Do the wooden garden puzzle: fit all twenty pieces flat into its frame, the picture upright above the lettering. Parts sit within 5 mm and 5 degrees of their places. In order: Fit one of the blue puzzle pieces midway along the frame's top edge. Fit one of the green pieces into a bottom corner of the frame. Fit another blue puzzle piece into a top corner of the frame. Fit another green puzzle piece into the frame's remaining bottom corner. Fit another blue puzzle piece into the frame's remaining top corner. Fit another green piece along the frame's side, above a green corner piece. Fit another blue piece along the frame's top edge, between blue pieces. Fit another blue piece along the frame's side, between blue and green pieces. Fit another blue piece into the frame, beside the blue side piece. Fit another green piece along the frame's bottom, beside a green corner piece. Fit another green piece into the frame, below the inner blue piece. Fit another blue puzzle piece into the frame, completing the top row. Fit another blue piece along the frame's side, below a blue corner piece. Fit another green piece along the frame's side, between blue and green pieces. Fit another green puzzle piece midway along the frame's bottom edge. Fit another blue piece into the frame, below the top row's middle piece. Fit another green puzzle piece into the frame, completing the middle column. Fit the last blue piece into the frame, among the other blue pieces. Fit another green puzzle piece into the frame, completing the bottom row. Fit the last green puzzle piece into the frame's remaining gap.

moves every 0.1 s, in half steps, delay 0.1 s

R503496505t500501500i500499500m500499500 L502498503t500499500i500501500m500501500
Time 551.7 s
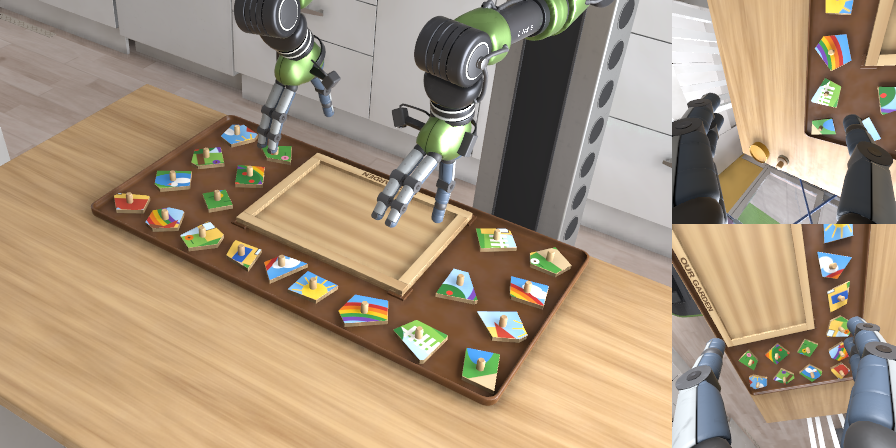C539 R490694557500600500435500424126t500425646i512574647m488574647e518609616 L533685488469588464557548567126t500575645i512426647m488426647e597623563

R494498509498504501500t500509500i500491500m500491500 L512504504501494502500t500491500i500509500m500509500
R478502514495512503500t500512500i500488500m500488500 L528512503503486505500t500488500i500512500m500512500
R451510531488526508500t500511500i500489500m500489500 L561526506507472510500t500489500i500511500m500511500
R428516551483540511500t500502500i500501500m500501500 L594540513510456515500t500498500i500500499m500500499
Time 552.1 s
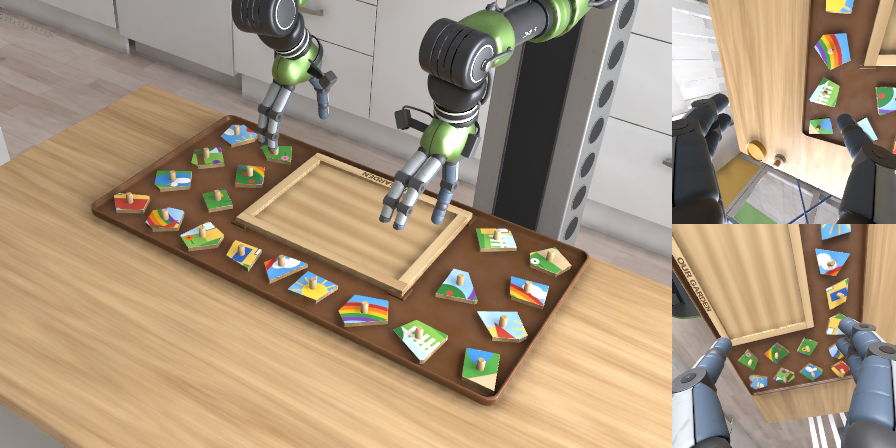C539 R487694558499600498431498427108t500436646i512562647m488562647e517611619 L536687488469588463552548571109t500564646i512438647m488438647e599625564

R413522580477554512500t500508501i500494501m500494501 L625550524513442520500t500491501i500506501m500506501
R412522604475564513500t500503499i500497499m500497499 L644552538517432522500t500497500i500504500m500504500
R423520628474570512500t500503499i500497499m500497499 L652548552520428523500t500493501i500507501m500507501
R440518643473572510500t500500499 L654542565521426525500t500482501i500515501m500515501
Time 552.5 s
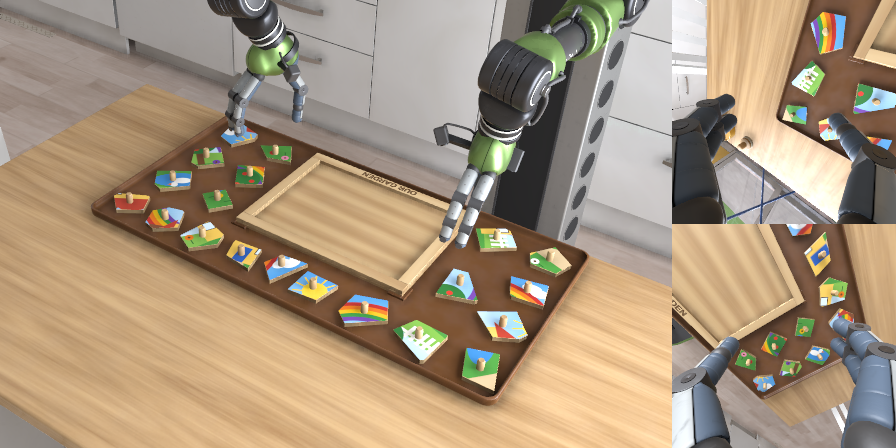C539 R473698572490599488413485453100t500441646i512559647m488559647e517627637 L557695493472587460520546587099t500559646i512442647m488442647e615636574

R462514655474572507500t500512501i500491501m500491501 L649532580522426524500t500497500i500502500m500502500
R485510662474572505500t500500501i500499500m500499500 L643522593525428524500t500491499i500507500m500507500
R513502668477574501500t500498500 L632510605527430523500t500511498i500493499m500493499
R537494669477574498500 L623500616528430525500i500494499m500494499
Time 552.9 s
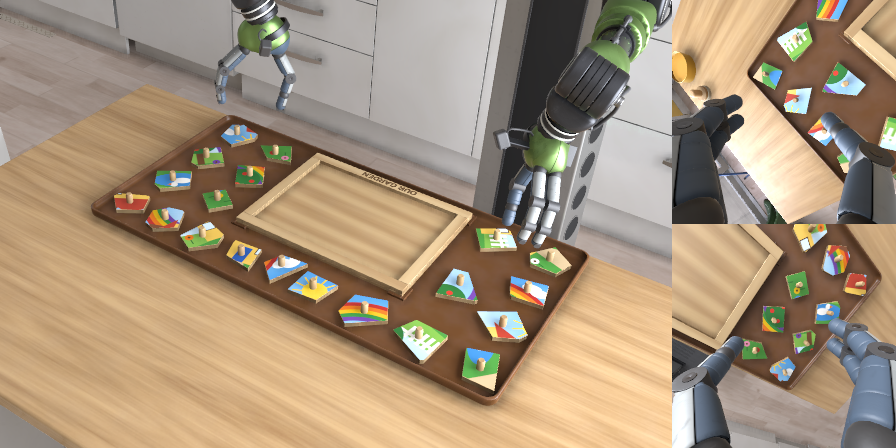C539 R468700596481596480403479493096t500444646i512556647m488556647e528641662 L579699506476589461479534592084t500550646i512449648m488449648e630645592

R564486666478574495500 L611488624528432525500t500509499
R586476659478574492500 L600476633531434525500
R600468645479570490500 L583464632531438525500
R607462626480566487500 L568458628530444524500
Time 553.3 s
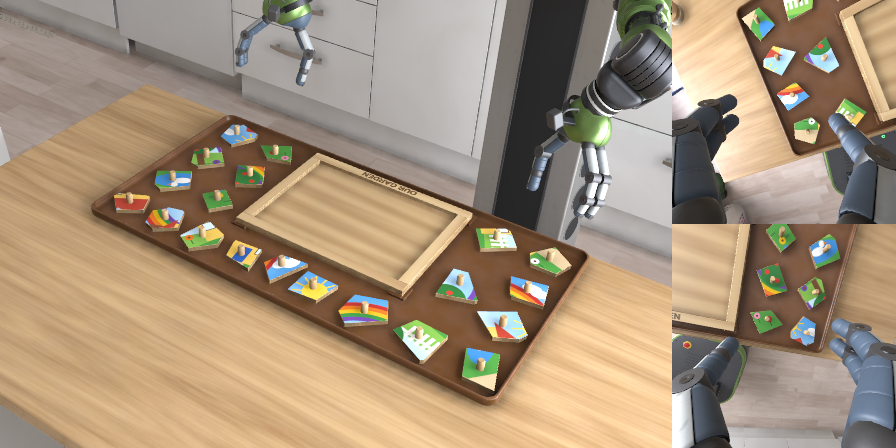C539 R479697621475594477407484534100t500441646i512558647m488558647e551647682 L596697527477592467443515581099t500559645i512443647m488443647e639647615

R598462596482554488500 L549458606525454520500
R579468568486540490500 L533466581519466514500
R552478540491526494500 L518476550511480510500
L507488526
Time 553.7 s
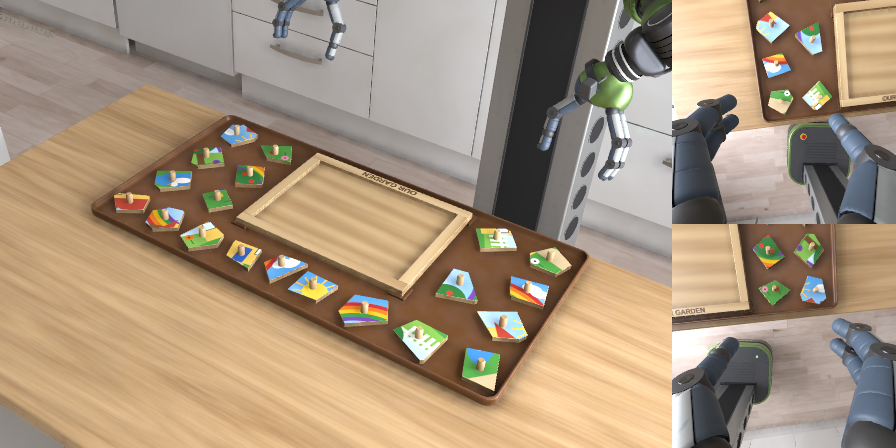C539 R492691635475594475418493557100t500441646i512558647m488558647e571646690 L602691541474593472426500567099t500559645i512443647m488443647e640645630

hold
hold
hold
hold
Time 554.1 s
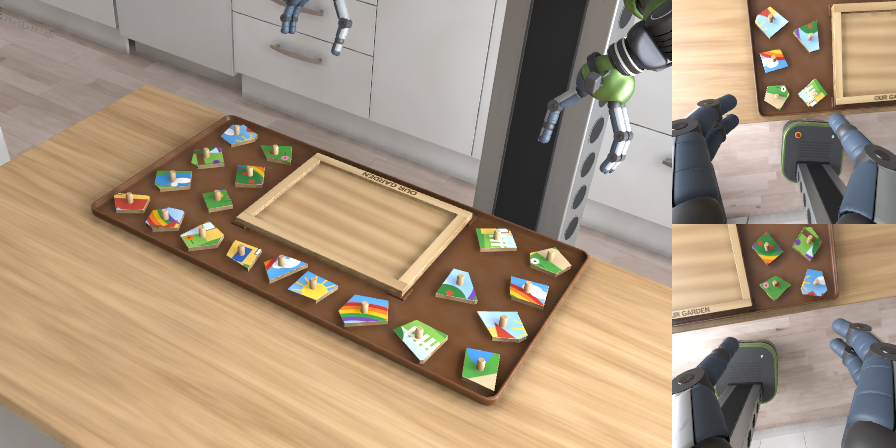C539 R493691635475594475420494560100t500441646i512558647m488558647e573645690 L602691543474593473425499566099t500559645i512443647m488443647e640645632

hold
hold
hold
R502498503 L504498502
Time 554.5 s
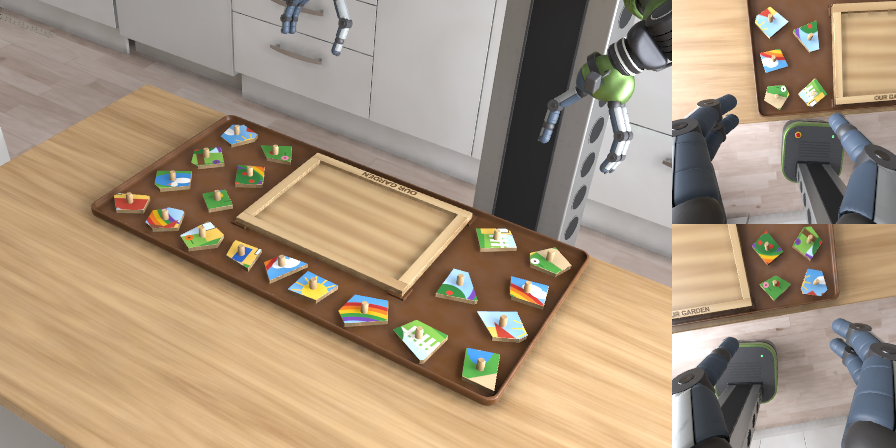C539 R493691635475594475420494560100t500441646i512558647m488558647e573645690 L602690543474593473425499566099t500559645i512443647m488443647e640645632

hold
hold
hold
hold
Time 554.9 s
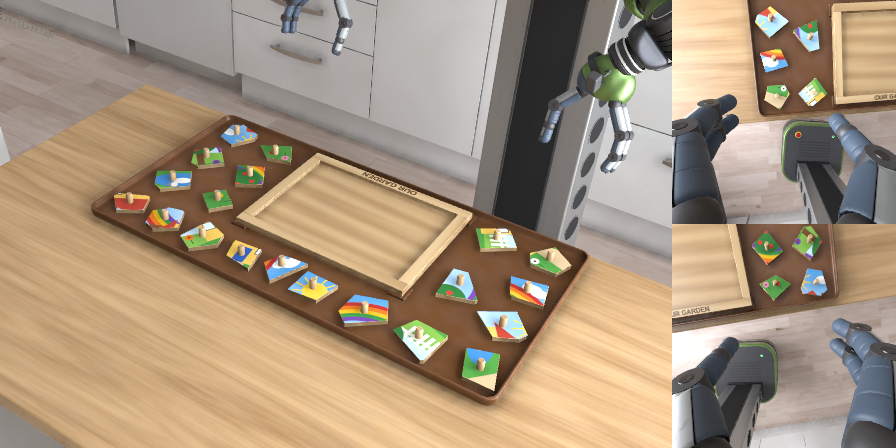C539 R493691636475594475420494559100t500441646i512558647m488558647e573645690 L602690543474593473425499566099t500559645i512443647m488443647e640645632

B503499501
B512496505
B524492510
B536489514
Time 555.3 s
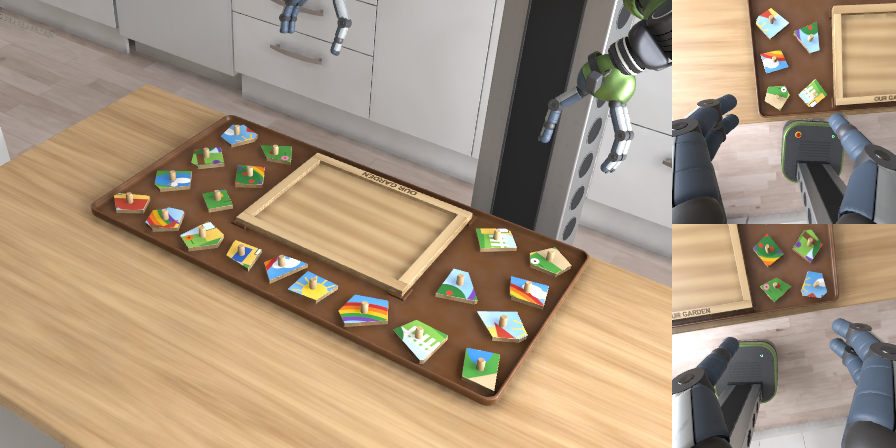C539 R491690632475593475419494558100t500441646i512558647m488558647e569645687 L601690541474592472424498565099t500559645i512443647m488443647e637645630

R491506494501500497500 B546486518
B554483521
L493502497502498499500 B559481523
L498500501 B561481524
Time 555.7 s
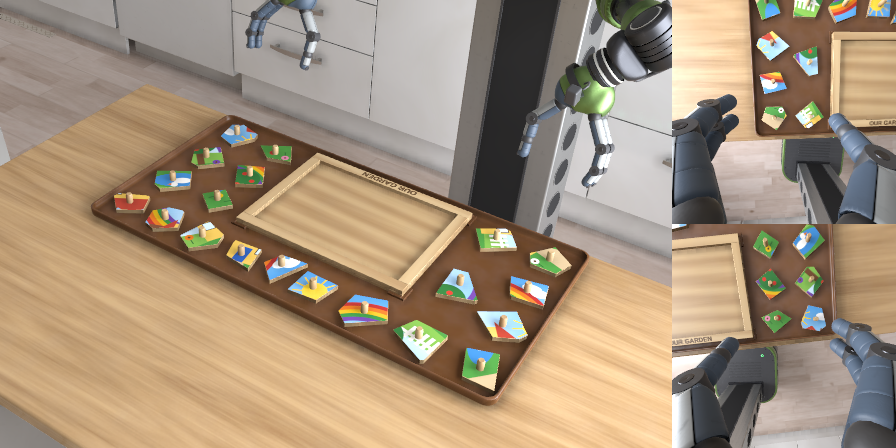C539 R473691613477594474416495554100t500441646i512558647m488558647e549645673 L588690528476593471421499561099t500559645i512443647m488443647e620645619

B560482524
L504498502500500500500 B556483522
B550485520
B542487517
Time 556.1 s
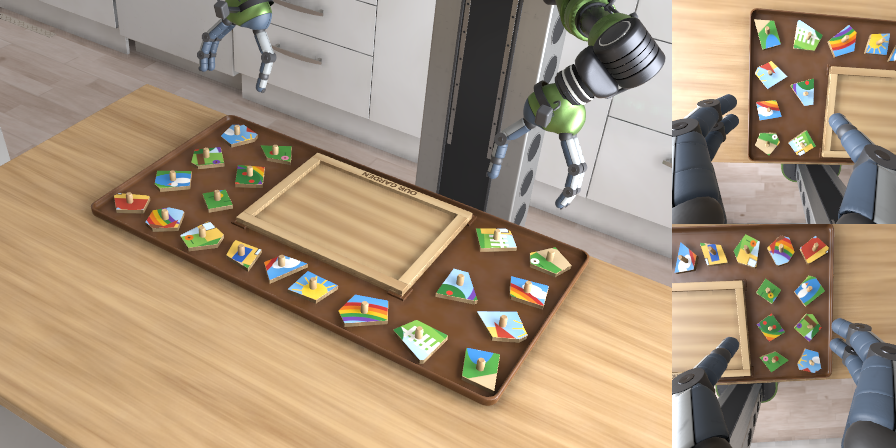C539 R456691591479594472413495548100t500441646i512558647m488558647e528645656 L576690513478593470417499555099t500559645i512443647m488443647e602645607

B531491512
B519494507
hold
hold
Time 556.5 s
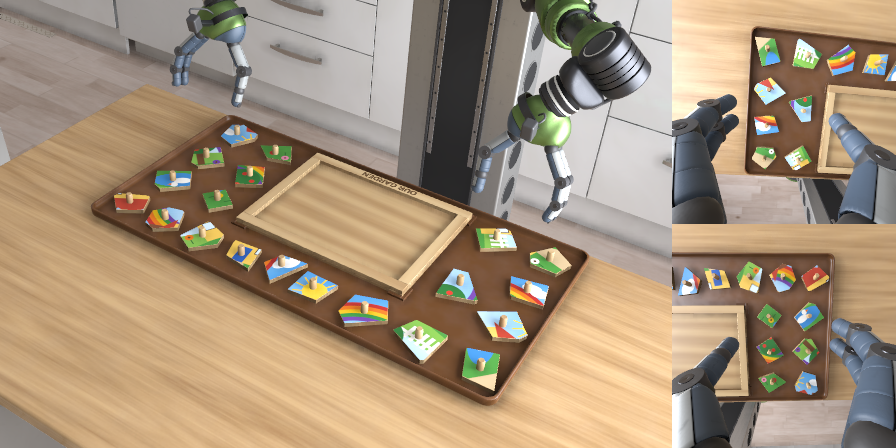C539 R449691582480594472411495546100t500441646i512558647m488558647e520645649 L572690507479593469415499553099t500559645i512443647m488443647e596645602

hold
hold
hold
hold
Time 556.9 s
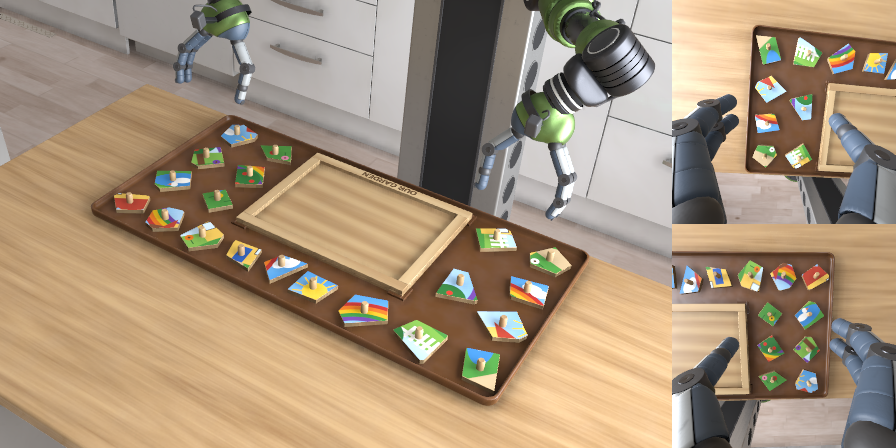C539 R451691583480594472411495546100t500441646i512558647m488558647e520645649 L573690508479593469415499553099t500559645i512443647m488443647e596645602

hold
hold
R502498503
hold
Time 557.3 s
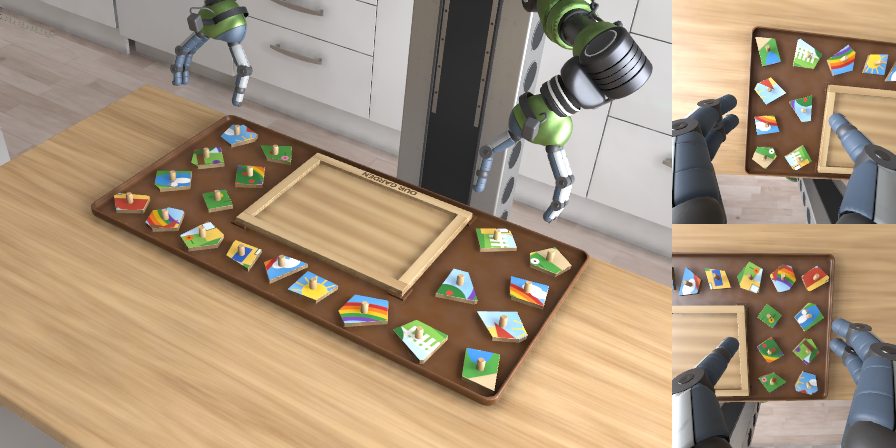C539 R450691582480594472411495546100t500441646i512558647m488558647e520645649 L572690508479593469415499553099t500559645i512443647m488443647e596645602

hold
L500500500
hold
Rt500501500i500498500m500498500 Lt500498500i500501500m500501500
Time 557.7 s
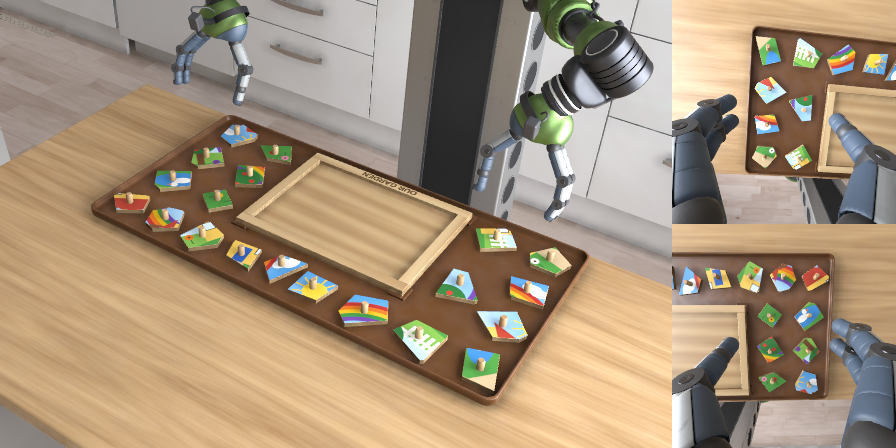C539 R450691582480594472411495546100t500441646i512558647m488558647e520645649 L572690508479593469415499553099t500559645i512443647m488443647e596645602

R502508499502500499500t500509500i500490500m500490500 L487508506502500499500t500490500i500510500m500510500
R502522496503502498500t500511500i500488500m500488500 L469522511503500498500t500488500i500512500m500512500
R503536493504504495500t500511500i500488500m500488500 L447538513505500497500t500488500i500512500m500512500
R503548491506504494500t500511500i500488500m500488500 L430548517507498496500t500488500i500512500m500512500
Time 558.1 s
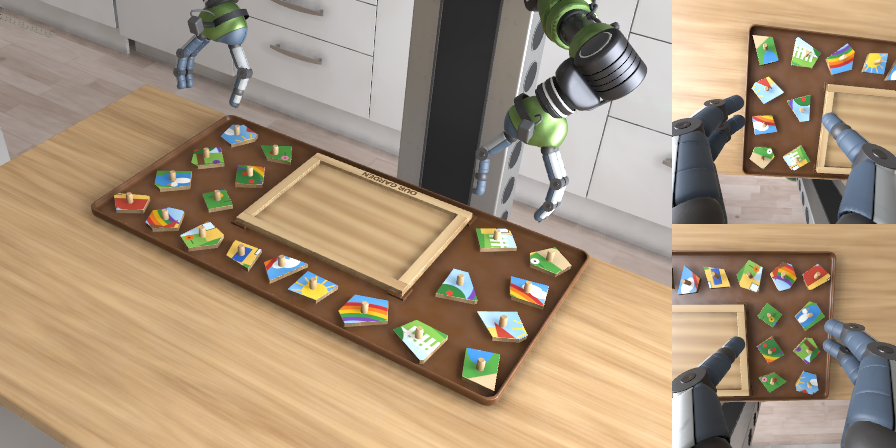C539 R450694582480594473412495547079t500451646i512547647m488547647e519645649 L569693509480593471415499553077t500548645i512453647m488453647e597645602

R502554489506504494500t500511500i500488500m500488500 L417556518508498495500t500488500i500512500m500512500
R503558486507506493500t500511500i500488500m500488500 L409560521508498495500t500488500i500512500m500512500
R503558486507506493500t500512500i500488500m500488500 L404560521508500495500t500488500i500512500m500512500
R504558488507506493500t500512500i500488500m500488500 L404560521509500496500t500488500i500512500m500512500
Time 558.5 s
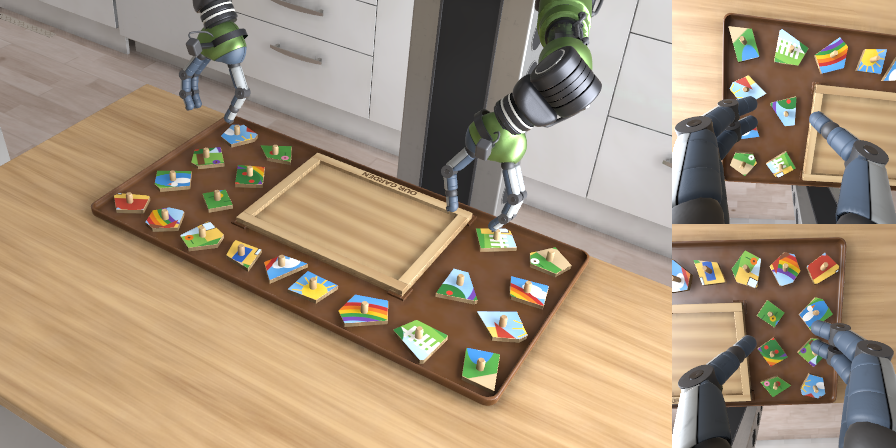C539 R451703580483596477413496549052t500464646i512533647m488533647e517646648 L555702511484595475415499552049t500533646i512467647m488467647e602646599

R504558488507506493500t500512500i500488500m500488500 L403558522509500496500t500488500i500512500m500512500
R504556488507506493500t500513500i500488500m500488500 L403556522511498495500t500494500i500505500m500505500
R503554486507506493500t500506498i500496499m500496499 L403556522510498493500t500491497i500507498m500507498
R503552486506506491500t500502500i500499500m500499500 L403552522510498493500t500496500i500505500m500505500
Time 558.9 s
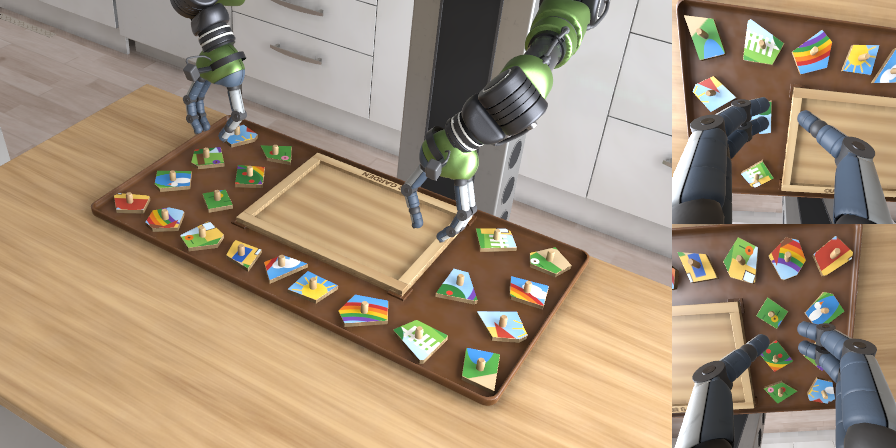C539 R451712577486597482414498552025t500478646i512521647m488521647e513646646 L540712514487597480414499552028t500522645i512477646m488477646e602647592

R503550486506506491500t500504499i500497499m500497499 L403550522509500496500t500493498i500506499m500506499
R503548486507506493500t500513496i500490497m500490497 L403548522509500496500t500502502i500499501m500499501
R506546487509506492500t500502500i500497500m500497500 L404546521509498496500t500497499i500503499m500503499
R506542487507506493500t500506498i500495499m500495499 L404544521509498496500t500489496i500509497m500509497
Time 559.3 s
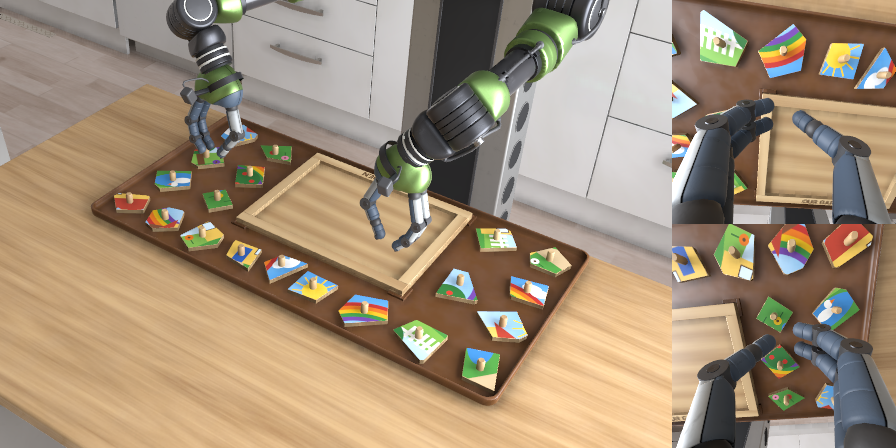C539 R452720575490599487416499554012t500486643i512515645m488515645e509647644 L524720517491598485414499551021t500519645i512481646m488481646e598647583

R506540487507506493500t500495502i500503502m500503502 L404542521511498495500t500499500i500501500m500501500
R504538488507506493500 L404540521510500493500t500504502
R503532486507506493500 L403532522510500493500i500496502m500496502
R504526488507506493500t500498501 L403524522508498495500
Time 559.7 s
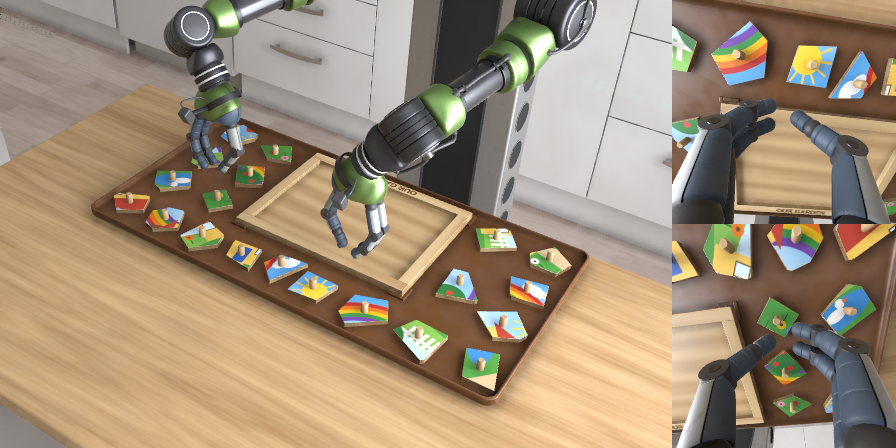C539 R452726573494599491418500557019t500482645i512518647m488518647e505647641 L509726520494599491414500551018t500518645i512483646m488483646e588647573

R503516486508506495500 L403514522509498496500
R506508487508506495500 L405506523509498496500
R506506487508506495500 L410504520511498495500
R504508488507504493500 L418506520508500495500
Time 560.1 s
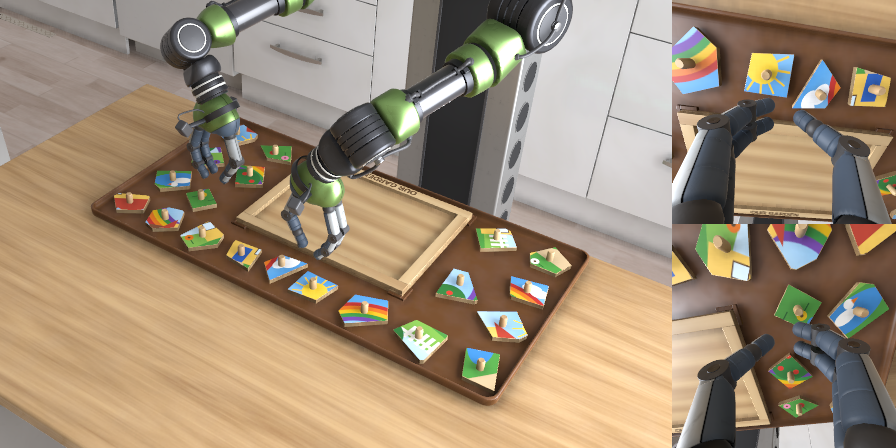C539 R453728571497600496420500560020t500481645i512518647m488518647e502647639 L494729524497600496413500549020t500519646i512482647m488482647e576644566

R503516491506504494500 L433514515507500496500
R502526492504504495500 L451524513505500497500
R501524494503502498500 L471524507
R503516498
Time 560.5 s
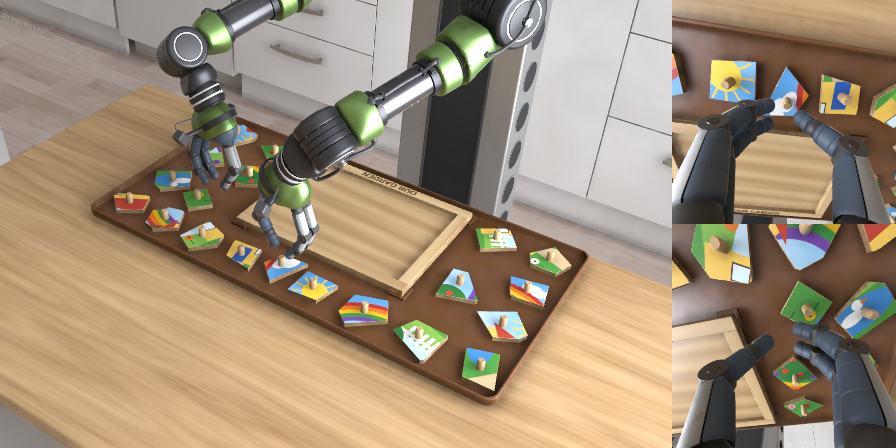C539 R453732569500600499421500561020t500481646i512518647m488518647e499647636 L485732526500600499413501549020t500519646i512482647m488482647e566640561

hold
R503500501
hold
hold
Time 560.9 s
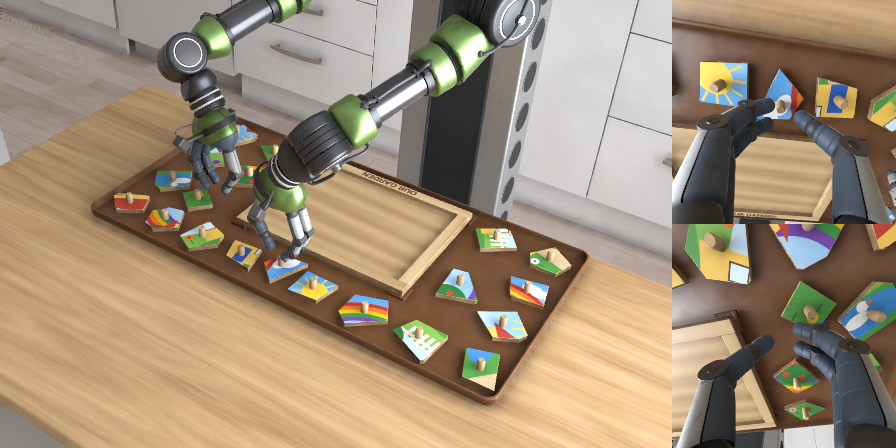C539 R453733569500600500421500561020t500481646i512518647m488518647e499647636 L484733526500600499413500549020t500519646i512482647m488482647e565639560

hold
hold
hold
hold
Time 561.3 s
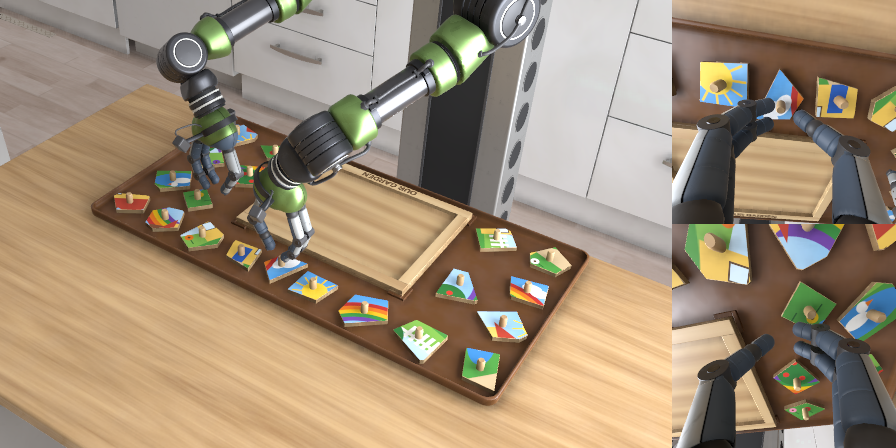C539 R453733569500600500421500561020t500481646i512518647m488518647e499647635 L484733526500600499413500549020t500519646i512482647m488482647e565639560

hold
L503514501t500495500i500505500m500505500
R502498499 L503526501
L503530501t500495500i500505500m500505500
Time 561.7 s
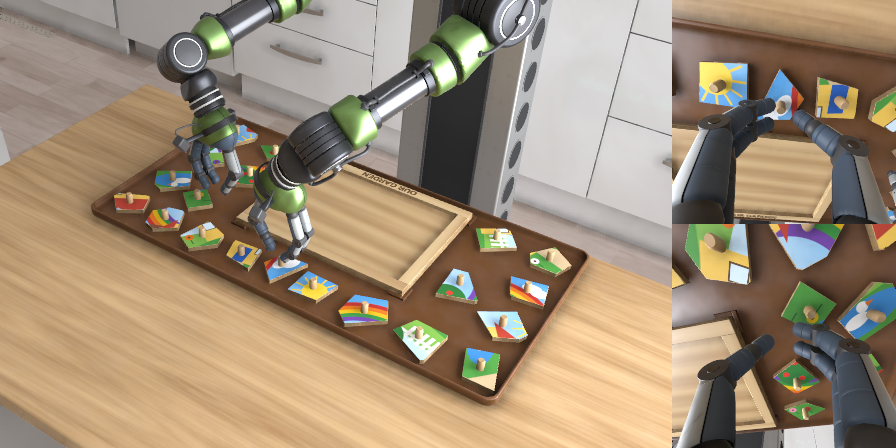C539 R453733569500600500421500561020t500481646i512518647m488518647e499647635 L484735526500600499413500549014t500516646i512485647m488485647e564639560

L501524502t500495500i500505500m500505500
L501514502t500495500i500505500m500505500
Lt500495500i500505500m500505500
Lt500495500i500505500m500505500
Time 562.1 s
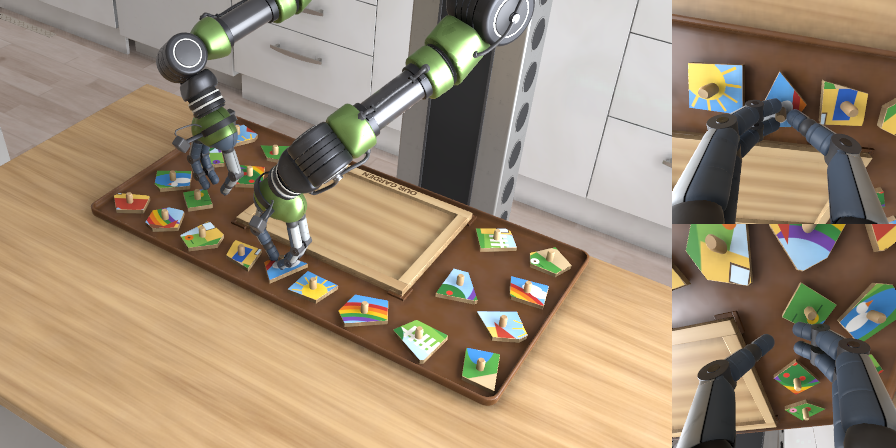C539 R453733569500600500421500561020t500481646i512518647m488518647e499647635 L484738526500600499413500549004t500511646i512490647m488490647e562638558

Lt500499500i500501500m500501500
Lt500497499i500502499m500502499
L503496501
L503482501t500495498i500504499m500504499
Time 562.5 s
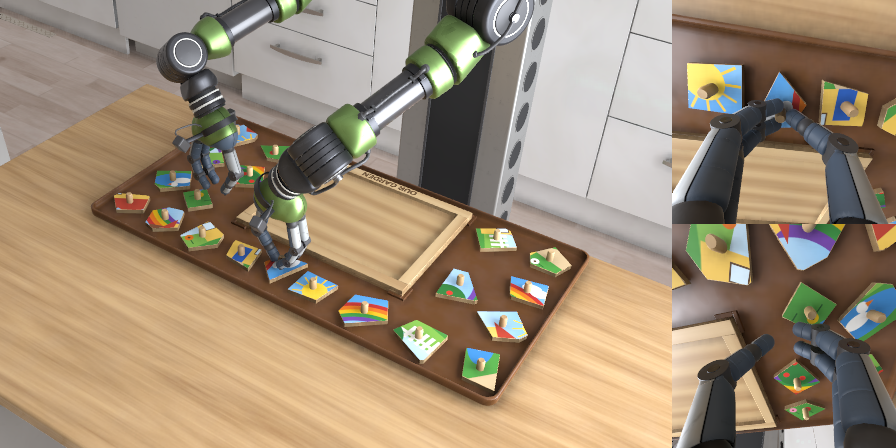C539 R453733569500600500421500561020t500481646i512518647m488518647e499647635 L484738526500600499413500549002t500510646i512491647m488491647e562638558

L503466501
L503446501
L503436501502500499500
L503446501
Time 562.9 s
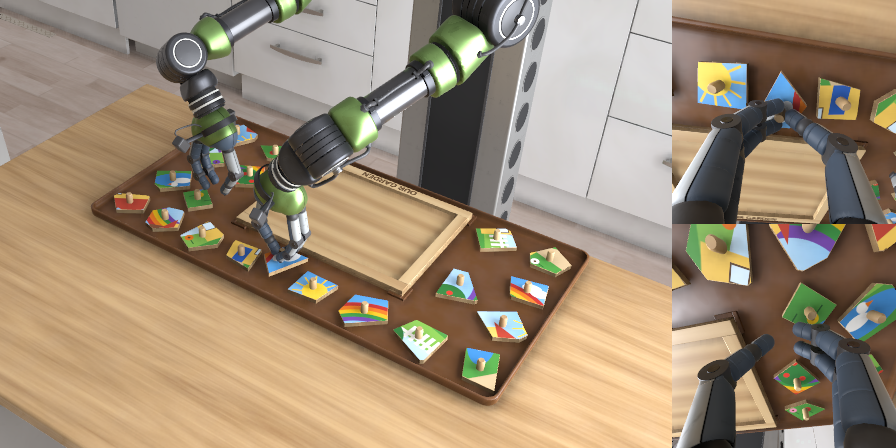C539 R453733569500600500421500561020t500481646i512518647m488518647e499647635 L484731526500600499413500549000t500509646i512492647m488492647e566640561

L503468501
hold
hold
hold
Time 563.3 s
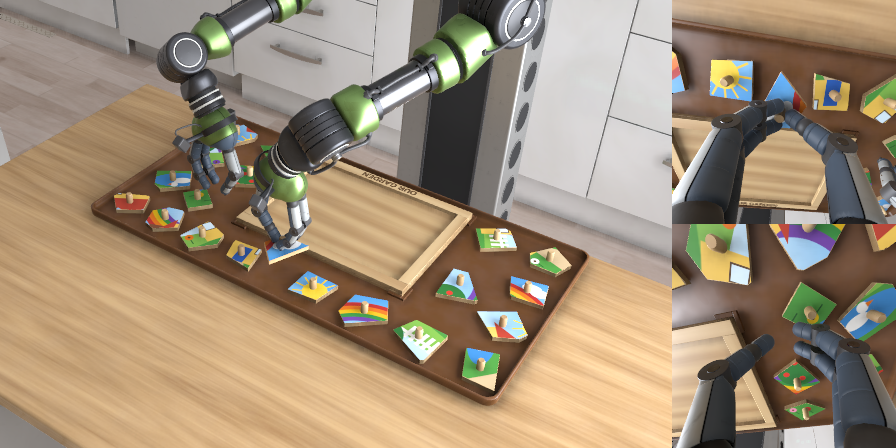C539 R453733569500600500421500561020t500481646i512518647m488518647e499647635 L484727526500600500413500549000t500509646i512492647m488492647e567640561

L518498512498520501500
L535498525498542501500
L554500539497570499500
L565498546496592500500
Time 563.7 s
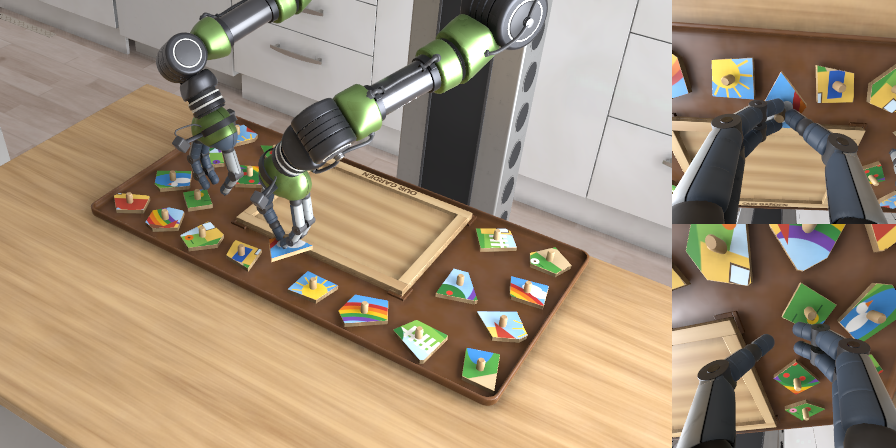C539 R453733569500600500421500561020t500481646i512518647m488518647e499647635 L488727528500600499423501563000t500509646i512492647m488492647e569641563

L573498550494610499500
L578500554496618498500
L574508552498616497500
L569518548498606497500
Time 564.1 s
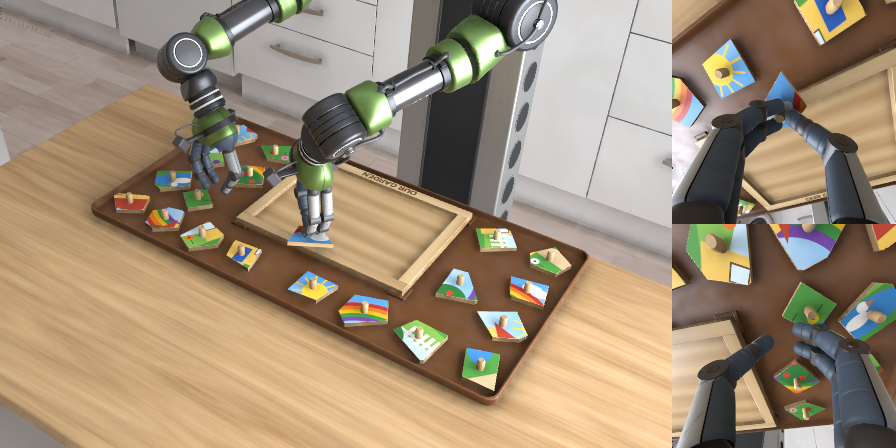C539 R453733569500600500421500561020t500481646i512518647m488518647e499647635 L499728536499600496472504596000t500509646i512492647m488492647e573643566

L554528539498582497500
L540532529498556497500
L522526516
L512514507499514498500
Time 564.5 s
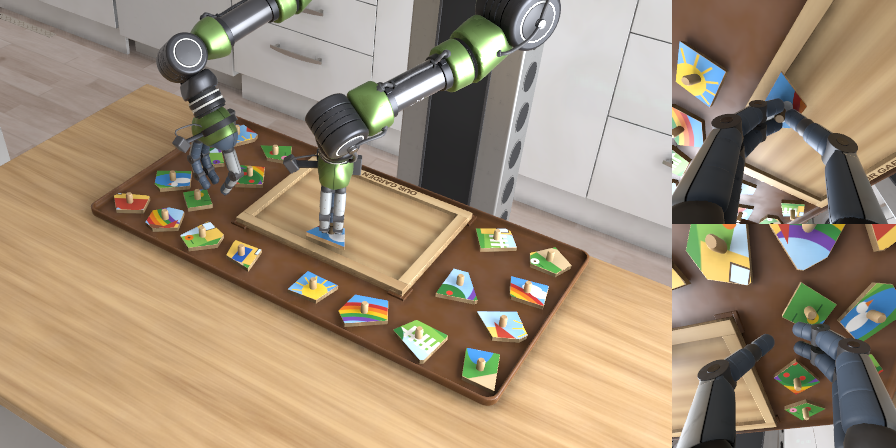C539 R453733569500600500421500561020t500481646i512518647m488518647e499647635 L506732542498600495509505599000t500509646i512492647m488492647e574644568

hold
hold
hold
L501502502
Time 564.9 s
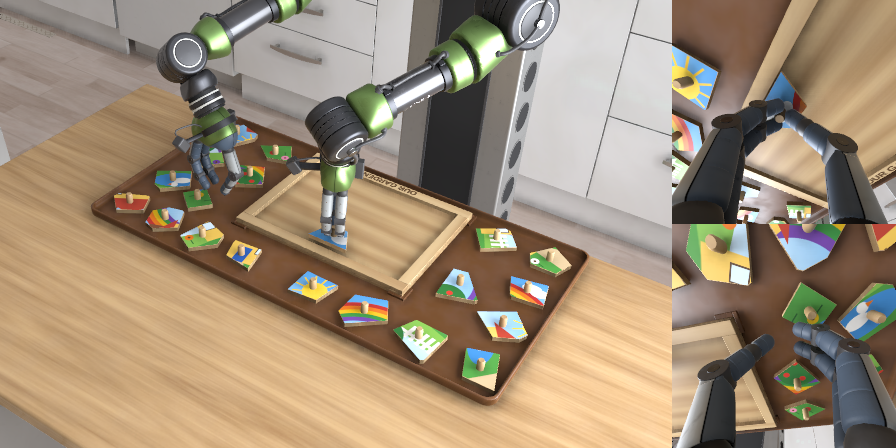C539 R453733569500600500421500561020t500481646i512518647m488518647e499647635 L506733542499600495512505599000t500509646i512492647m488492647e574644568

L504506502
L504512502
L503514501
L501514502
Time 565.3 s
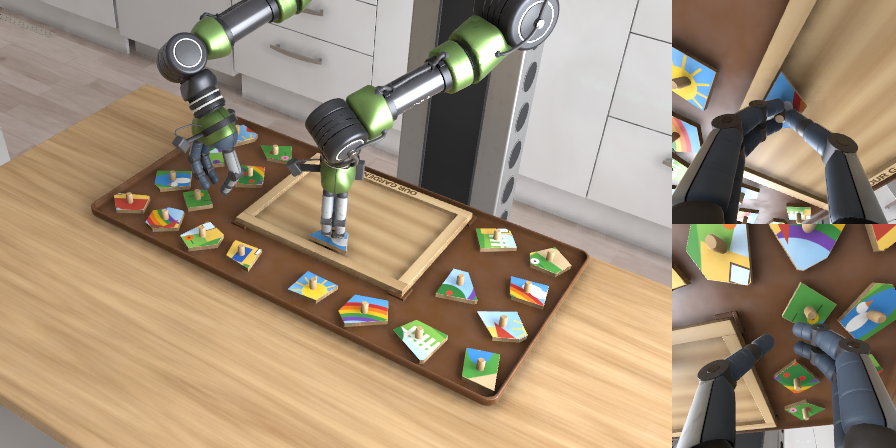C539 R453733569500600500421500561020t500481646i512518647m488518647e499647635 L507735542499600495512505599000t500509646i512492647m488492647e574644568

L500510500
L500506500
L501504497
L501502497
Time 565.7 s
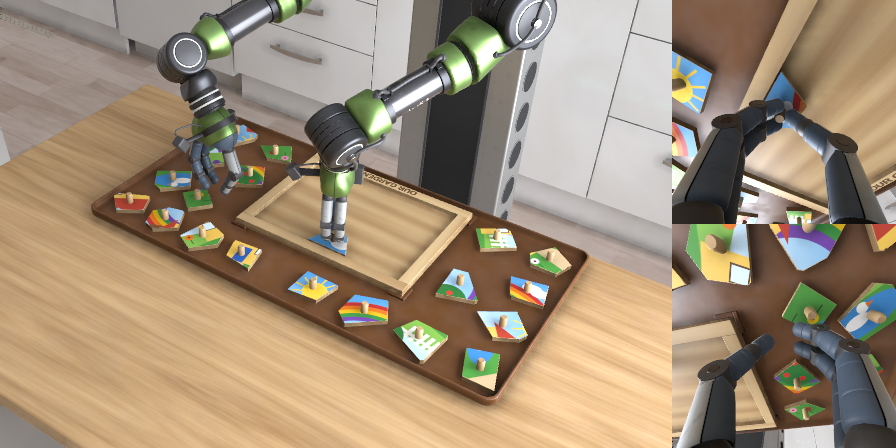C539 R453733569500600500421500561020t500481646i512518647m488518647e499647635 L506736542499600495512505599000t500509646i512492647m488492647e573643567

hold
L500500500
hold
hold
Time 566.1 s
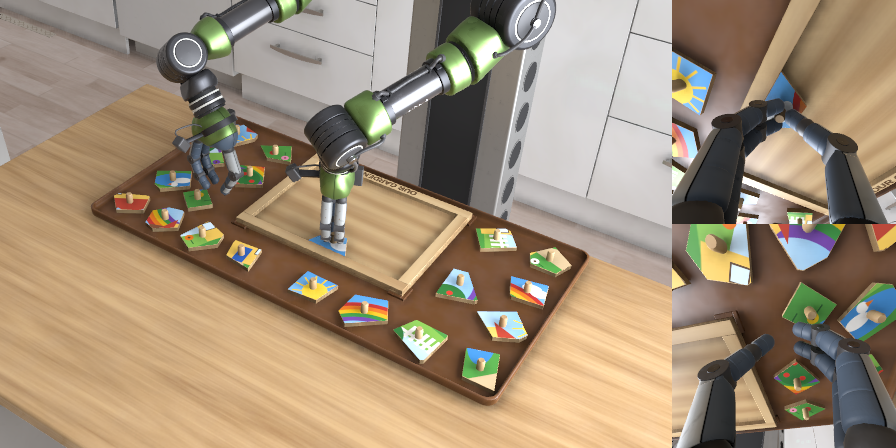C539 R453733569500600500421500561020t500481646i512518647m488518647e499647635 L506736541499600495512505599000t500509646i512492647m488492647e572643567

R501482502 Lt500497499
R501466502 Lt500500499i500500499m500500499
R498466501 Lt500506499i500494499m500494499
R497478502 L503496501t500510500i500491500m500491500
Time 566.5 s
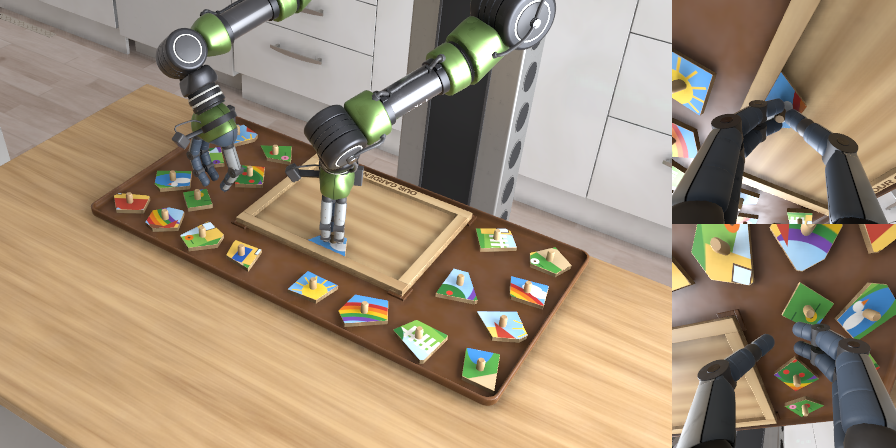C539 R453729569500600500421500561020t500481646i512518647m488518647e500647636 L506736541499600495512505599003t500510645i512491646m488491646e572643567

R492490503 L503480501i500490500m500491500
R488496503 L502462499500498500500i500494500
R484498501 L498452489501488502500
R482498502 L494454475501472502500
